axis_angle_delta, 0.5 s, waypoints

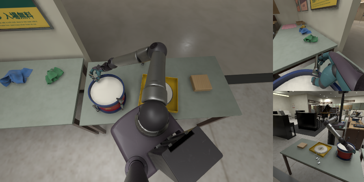R 624 120 193, -16 59 -79, 96 27 0, 50, tips 15 14 124, 24 79 125, 6 80 125, -10 41 62, -22 40 56. Base. Head -33 63. Camera -4 119 1020, 37 -24 -90, -54 -84 0

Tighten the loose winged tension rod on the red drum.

position: 0.6 -1.9 3.1; rotation: 0.72 -0.69 -0.07 0.6; gripper: 5.1; thumb: 0.0 0.0 0.0; index: 0.0 0.0 0.0; middle: 0.0 0.1 0.0; ring: 0.0 0.0 0.3; little: 0.1 0.1 0.3
base: 0.0 0.0 0.0
head: 0.4 -0.1
